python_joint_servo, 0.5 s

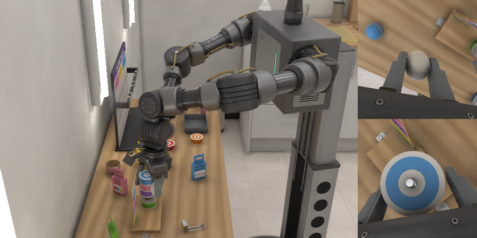R joints 76 -8 -111 62 -35 -17 -71, 607 139 100, 38 41 -83, 73 -68 0, 77. L joints 101 33 -118 75 -72 15 136, 606 348 237, 0 0 -100, 8 -100 0, 30. Torso joints 897. Camera 769 1470 1089, -18 -86 -47, -98 21 -1
right.servo_j([1.328, -0.136, -1.944, 1.084, -0.603, -0.289, -1.241])
right.gripper.move(0.077)
left.servo_j([1.770, 0.578, -2.055, 1.313, -1.254, 0.254, 2.382])
left.gripper.move(0.030)
torso.move(0.897)

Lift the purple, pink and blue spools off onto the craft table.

right.servo_j([1.293, -0.132, -1.965, 1.067, -0.567, -0.296, -1.264])
right.gripper.move(0.051)
left.servo_j([1.770, 0.579, -2.055, 1.314, -1.254, 0.254, 2.382])
left.gripper.move(0.018)
